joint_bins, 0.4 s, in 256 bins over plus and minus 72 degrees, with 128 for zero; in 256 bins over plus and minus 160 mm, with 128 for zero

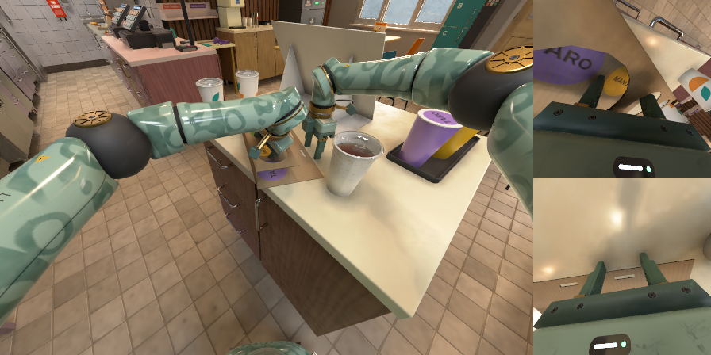R joints 117 16 -127 57 -84 89 82, 629 -186 13, 1 0 -100, -98 -22 0, 60. L joints 101 -3 -93 68 -155 105 171, 624 -28 34, 56 17 -81, 59 61 53, 59. Torso joints 292. Base. Camera 164 -5 362, 70 -5 -71, -6 -100 0

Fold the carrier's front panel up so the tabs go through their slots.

128 127 128 128 128 128 129 139 128 128 128 128 128 128 128 137 128 128 128 128
